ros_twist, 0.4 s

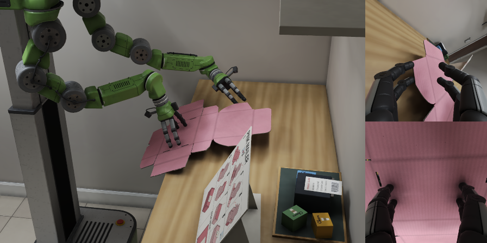R 484 -16 874, 39 0 -92, -1 100 0, 126, tips 18 -75 146, 18 75 146, -18 75 146, -18 -74 146. L 709 176 958, 63 -73 -27, -34 -57 75, 49, tips 18 33 147, 18 -33 147, -18 -33 147, -18 33 147. Base. Camera 863 -1796 1931, -17 86 -48, 98 18 -3

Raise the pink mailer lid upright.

right_twist: {linear: {x: 0.016, y: 0.001, z: 0.004}, angular: {x: 0.00, y: 0.35, z: 0.02}}
right_gripper: {position: 0.119}
right_thumb: {thumb_x: 0.000, thumb_y: 0.000, thumb_z: 0.000}
right_index: {index_x: 0.000, index_y: -0.002, index_z: 0.001}
right_middle: {middle_x: 0.000, middle_y: 0.000, middle_z: 0.000}
right_ring: {ring_x: 0.000, ring_y: 0.000, ring_z: 0.000}
left_twist: {linear: {x: 0.012, y: -0.041, z: 0.003}, angular: {x: 0.00, y: 0.00, z: 0.00}}
left_gripper: {position: 0.050}
left_thumb: {thumb_x: 0.000, thumb_y: 0.000, thumb_z: 0.000}
left_index: {index_x: 0.000, index_y: 0.000, index_z: 0.000}
left_middle: {middle_x: 0.000, middle_y: 0.003, middle_z: -0.002}
left_ring: {ring_x: 0.000, ring_y: 0.000, ring_z: 0.000}
cmd_vel: {linear: {x: 0.000, y: 0.000}, angular: {z: 0.000}}
